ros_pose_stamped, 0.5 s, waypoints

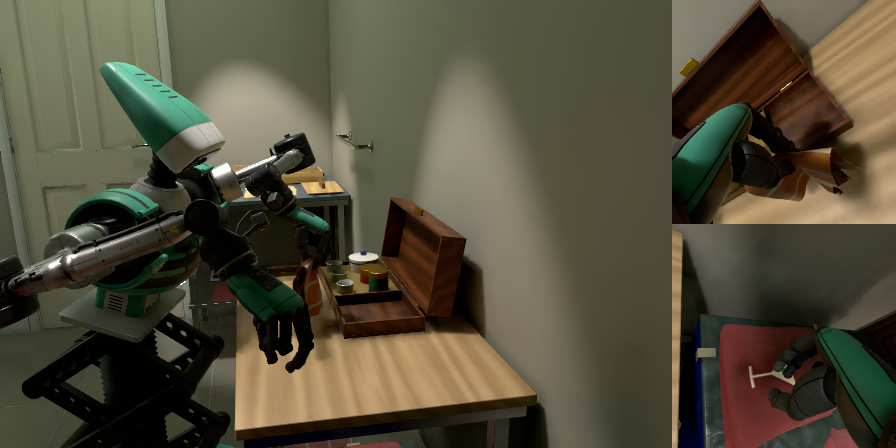R 475 -501 172, 0 0 -100, 93 -36 0, 20, tips 15 29 124, 24 64 125, 6 64 125, -10 40 66, -21 40 60. L 444 -7 148, 0 0 -100, -96 -27 0, 0, tips 12 -37 124, 25 -46 124, 7 -51 126, -10 -43 56, -22 -42 51. Base. Camera 642 -1217 547, -12 96 -24, 99 11 -3
right_pose: {position: {x: 0.4750, y: -0.5006, z: 0.1716}, orientation: {x: -0.824, y: -0.567, z: 0.001, w: 0.001}}
right_gripper: {position: 0.0200}
right_thumb: {thumb_x: 0.0150, thumb_y: 0.0292, thumb_z: 0.1242}
right_index: {index_x: 0.0237, index_y: 0.0640, index_z: 0.1254}
right_middle: {middle_x: 0.0061, middle_y: 0.0642, middle_z: 0.1255}
right_ring: {ring_x: -0.0099, ring_y: 0.0401, ring_z: 0.0664}
right_little: {little_x: -0.0211, little_y: 0.0395, little_z: 0.0596}
left_pose: {position: {x: 0.4443, y: -0.0067, z: 0.1477}, orientation: {x: -0.796, y: 0.605, z: 0.002, w: 0.000}}
left_gripper: {position: 0.0000}
left_thumb: {thumb_x: 0.0121, thumb_y: -0.0370, thumb_z: 0.1245}
left_index: {index_x: 0.0249, index_y: -0.0465, index_z: 0.1245}
left_middle: {middle_x: 0.0069, middle_y: -0.0513, middle_z: 0.1259}
left_ring: {ring_x: -0.0103, ring_y: -0.0432, ring_z: 0.0559}
left_little: {little_x: -0.0221, little_y: -0.0420, little_z: 0.0508}
base: {forward: 0.0000, left: 0.0000, turn_left: 0.000}

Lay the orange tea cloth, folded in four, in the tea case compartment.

right_pose: {position: {x: 0.4753, y: -0.5005, z: 0.1716}, orientation: {x: -0.824, y: -0.567, z: 0.001, w: 0.001}}
right_gripper: {position: 0.0206}
right_thumb: {thumb_x: 0.0150, thumb_y: 0.0290, thumb_z: 0.1245}
right_index: {index_x: 0.0237, index_y: 0.0641, index_z: 0.1254}
right_middle: {middle_x: 0.0063, middle_y: 0.0644, middle_z: 0.1259}
right_ring: {ring_x: -0.0100, ring_y: 0.0402, ring_z: 0.0657}
right_little: {little_x: -0.0208, little_y: 0.0395, little_z: 0.0597}
left_pose: {position: {x: 0.5708, y: 0.0269, z: 0.0868}, orientation: {x: -0.793, y: 0.604, z: 0.049, w: -0.064}}
left_thumb: {thumb_x: 0.0181, thumb_y: -0.0676, thumb_z: 0.1106}
left_index: {index_x: 0.0191, index_y: -0.0337, index_z: 0.1182}
left_middle: {middle_x: 0.0046, middle_y: -0.0362, middle_z: 0.1177}
left_ring: {ring_x: -0.0106, ring_y: -0.0425, ring_z: 0.0557}
left_little: {little_x: -0.0214, little_y: -0.0413, little_z: 0.0513}
base: {forward: 0.0000, left: 0.0001, turn_left: 0.000}
